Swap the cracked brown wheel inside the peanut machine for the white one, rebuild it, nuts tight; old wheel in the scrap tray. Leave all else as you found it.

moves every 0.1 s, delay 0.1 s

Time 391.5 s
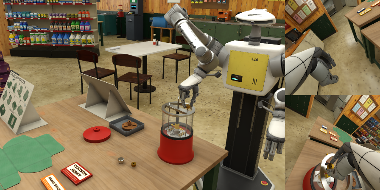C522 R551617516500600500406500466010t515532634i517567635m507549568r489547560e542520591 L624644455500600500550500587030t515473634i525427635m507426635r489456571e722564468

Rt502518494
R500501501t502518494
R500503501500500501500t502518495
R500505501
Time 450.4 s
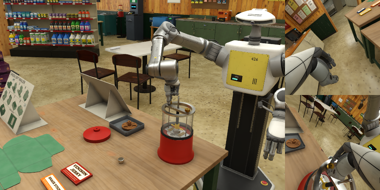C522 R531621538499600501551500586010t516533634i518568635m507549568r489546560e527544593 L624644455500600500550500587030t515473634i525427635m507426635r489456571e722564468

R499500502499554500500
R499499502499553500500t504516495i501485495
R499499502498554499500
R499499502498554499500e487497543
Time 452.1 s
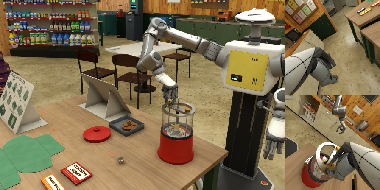C522 R531621538500600500577500436011t516532633i516571635m507549568r489546560e518542630 L624644455500600500550500587030t515473634i525427635m507426635r489456571e722564468

R501499500500446500500t500499500
R501499500501444500500t500497500i500502500
R501499501501444501500
R501499501501443501500e513506446
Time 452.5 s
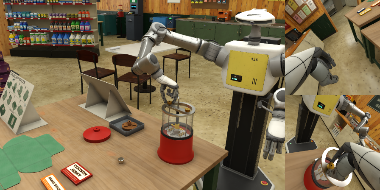C522 R531621538500600500600500505014t515530633i516573635m507549568r489546560e518547611 L624644455500600500550500587030t515473634i525427635m507426635r489456571e722564468

R501499501501443501500t500498500i500501500m500499504r500499504
R502499500501443501500t500498500i500501500m500498507r500497507e519496454
R502499500502444501500t500498501i500501500m500498508r500498508
R501498501502444501500m500500506r500499506
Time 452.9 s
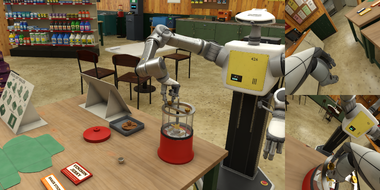C522 R531621538500600499566501575017t515528633i516574635m507547573r489544565e525546595 L624644455500600500550500587030t515473634i525427635m507426635r489456571e722564468

R500498501501443501500m500500505r500500504
R500499501501443501500t500499500m500500502r500500503
R501499501501443501500m500500502e513481492
R501498501500443501500m500501502
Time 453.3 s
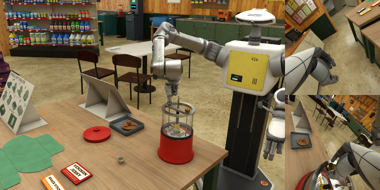C522 R531621538501600500493500600018t515526634i516575635m507546578r489544571e529540590 L624644455500600500550500587030t515473634i525427635m507426635r489456571e722564468

R500498501500443501500
R500498501500444501500
R500499501500443501500e499483521
R500499501500443501500
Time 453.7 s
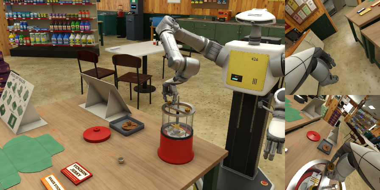C522 R531621538501600500424501565019t514526634i516575635m507547580r489544571e530532597 L624644455500600500550500587030t515473634i525427635m507426635r489456571e722564468

R500498501499443500500
R501498501499444500500e488493542
R501499502499443500500
R501499502499443500500
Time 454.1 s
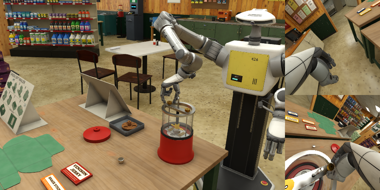C522 R531621538501600500401501490019t514526634i516575635m507547580r489544571e526529613 L624644455500600500550500587030t515473634i525427635m507426635r489456571e722564468

R500499502499443500500e486510555
R501499502499444500500
R501499502499449499500
R501499502499454499500
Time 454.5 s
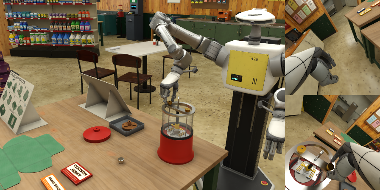C522 R531621538500600501437501422019t514526634i516575635m507547580r489544571e521533634 L624644455500600500550500587030t515473634i525427635m507426635r489456571e722564468

R500499501498464499500
R500499500498480499500
hold
hold
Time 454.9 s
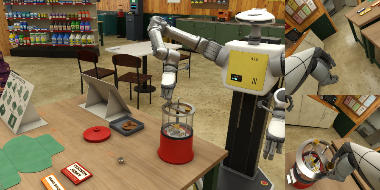C522 R531621538500600501474501404019t514526634i516575635m507547580r489544571e519538641 L624644455500600500550500587030t515473634i525427635m507426635r489456571e722564468

hold
hold
hold
Rt501503500i500497500
Rt501505500i500495500
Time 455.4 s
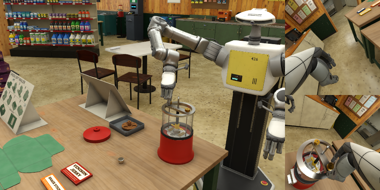C522 R531621538500600500474500404019t515526634i516575635m507547580r489544571e519538641 L624644455500600500550500587030t515473634i525427635m507426635r489456571e721564468

hold
Rt501504500i500495500
Rt501504500i500496500
Rt500501500i500498500
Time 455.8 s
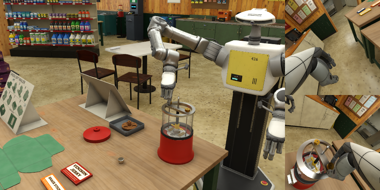C522 R531621538501600500474500404012t515531634i517570636m507547580r489544571e519538641 L624644455500600500550500587030t515473634i525427635m507426635r489456571e721564468

Rt500507498i501492498m500500498r500500499
Rt501514496i502486495m500500496r500500497
R501499501500507500500t501517495i502484494
R502500502500522500500t501517495i502483495m500500497r500500497
R502499501500535500500t501517495m500500497r500500497e504491475
R502499500500546501500t501516495i503483495m500500497r500500497
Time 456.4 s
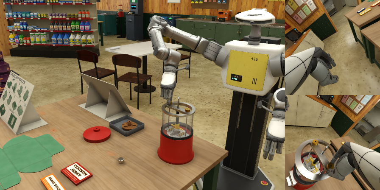C522 R531621538501600500455501410009t516533634i516568635m507548576r489544568e520535637 L624644455500600500550500587030t515473634i525427635m507426635r489456571e722564468

R501499500500552501500t501516495m500500497r500500497
R501499500500556501500t501516495m500500497r500501497
R501499500501557501500t501516495m500500497r500501497e514492438
R501499500502557501500t501517495m500500497r500501497
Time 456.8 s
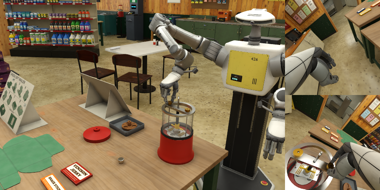C522 R531621538502600498407501464009t516532634i517567635m507548572r489545564e524532617 L624644455500600500550500587030t515473634i525427635m507426635r489456571e721564468

R501499500502557501500t501517495m500500497
R501499500501557501500t501518495m500501497r500501498e516503449
R501499500501557501500t501518495
R501499500501557501500t501518495r500501499
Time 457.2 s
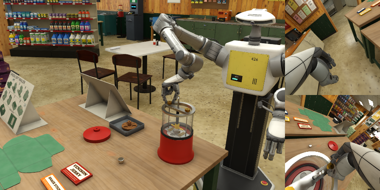C522 R531621538500600499409501542010t515532634i517567635m507548568r489546561e529533598 L624644455500600500550500587030t515473634i525427635m507426635r489456571e721564468

R500499501501557500500t501517495e504520472
R500499501500556500500t501517495
R500499501500557500500t501517495
R500499501500557499500t501517495e494522493
